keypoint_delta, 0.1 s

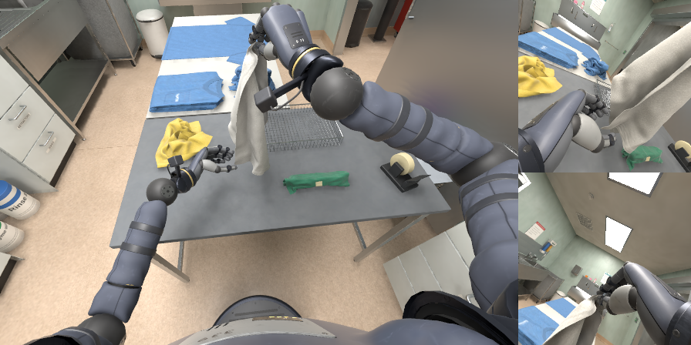R -5 200 467, -42 50 76, -22 -87 45, 0, tips 14 38 125, 21 50 126, 2 49 126, -13 47 122, -27 49 109. L -88 529 428, 91 34 23, 25 0 -97, 40, tips 15 -19 124, 21 -74 126, 4 -75 125, -13 -75 122, -27 -76 109. Base. Head -6 54. Camera 1531, 0 81 58, 100 0 0

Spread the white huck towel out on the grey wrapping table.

R500500500501504498499496502t505535481i497479490m503490495r500501500l500500500 L514504504499500505501500496t500500500i500501500m500500500r500500500l500501500 B500500500 E499500
